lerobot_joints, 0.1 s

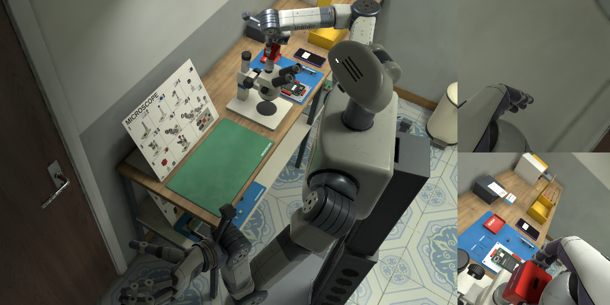R joints 77 95 -82 116 58 -106 122, 355 -578 1148, 1 -1 -100, -25 -97 0, 44, tips 15 17 124, 23 76 125, 6 76 125, -10 43 56, -22 41 51. L joints 25 19 35 142 -15 -63 82, 415 523 1480, 95 27 17, 32 -88 -35, 96, tips 15 12 123, 21 -106 124, 4 -106 125, -13 -107 122, -28 -104 102. Torso joints 863. Base. Camera 187 784 2241, 14 -59 -79, -96 -27 4
{"right_j1.pos": 77.0, "right_j2.pos": 95.4, "right_j3.pos": -81.7, "right_j4.pos": 115.8, "right_j5.pos": 57.8, "right_j6.pos": -105.8, "right_j7.pos": 122.3, "right_grip.pos": 46, "right_thumb_x.pos": 15.1, "right_thumb_y.pos": 17.1, "right_thumb_z.pos": 124.3, "right_index_x.pos": 23.2, "right_index_y.pos": 76.1, "right_index_z.pos": 125.4, "right_middle_x.pos": 5.7, "right_middle_y.pos": 76.1, "right_middle_z.pos": 125.2, "right_ring_x.pos": -10.3, "right_ring_y.pos": 42.7, "right_ring_z.pos": 56.2, "right_little_x.pos": -21.9, "right_little_y.pos": 41.4, "right_little_z.pos": 51.1, "left_j1.pos": 24.6, "left_j2.pos": 19.2, "left_j3.pos": 34.9, "left_j4.pos": 141.9, "left_j5.pos": -14.6, "left_j6.pos": -62.7, "left_j7.pos": 81.9, "left_grip.pos": 100, "left_thumb_x.pos": 15.0, "left_thumb_y.pos": 12.0, "left_thumb_z.pos": 123.1, "left_index_x.pos": 21.1, "left_index_y.pos": -105.6, "left_index_z.pos": 124.2, "left_middle_x.pos": 3.9, "left_middle_y.pos": -106.2, "left_middle_z.pos": 125.3, "left_ring_x.pos": -12.6, "left_ring_y.pos": -106.9, "left_ring_z.pos": 121.5, "left_little_x.pos": -28.2, "left_little_y.pos": -104.4, "left_little_z.pos": 102.2, "t1.pos": 863.1, "forward.pos": 0.0, "left.pos": 0.0, "turn_left.pos": 0.0}

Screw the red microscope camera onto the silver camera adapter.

{"right_j1.pos": 76.9, "right_j2.pos": 94.6, "right_j3.pos": -81.7, "right_j4.pos": 115.0, "right_j5.pos": 57.8, "right_j6.pos": -106.6, "right_j7.pos": 121.7, "right_grip.pos": 30, "right_thumb_x.pos": 18.1, "right_thumb_y.pos": 48.3, "right_thumb_z.pos": 116.0, "right_index_x.pos": 21.8, "right_index_y.pos": 59.7, "right_index_z.pos": 122.2, "right_middle_x.pos": 5.5, "right_middle_y.pos": 61.0, "right_middle_z.pos": 120.9, "right_ring_x.pos": -10.4, "right_ring_y.pos": 43.0, "right_ring_z.pos": 56.1, "right_little_x.pos": -21.3, "right_little_y.pos": 40.9, "right_little_z.pos": 51.5, "left_j1.pos": 24.5, "left_j2.pos": 19.2, "left_j3.pos": 34.9, "left_j4.pos": 141.9, "left_j5.pos": -14.5, "left_j6.pos": -62.7, "left_j7.pos": 81.9, "left_grip.pos": 100, "left_thumb_x.pos": 15.0, "left_thumb_y.pos": 12.0, "left_thumb_z.pos": 123.1, "left_index_x.pos": 21.1, "left_index_y.pos": -105.6, "left_index_z.pos": 124.2, "left_middle_x.pos": 3.9, "left_middle_y.pos": -106.2, "left_middle_z.pos": 125.3, "left_ring_x.pos": -12.6, "left_ring_y.pos": -106.9, "left_ring_z.pos": 121.5, "left_little_x.pos": -28.2, "left_little_y.pos": -104.4, "left_little_z.pos": 102.2, "t1.pos": 863.1, "forward.pos": 0.0, "left.pos": 0.0, "turn_left.pos": 0.0}
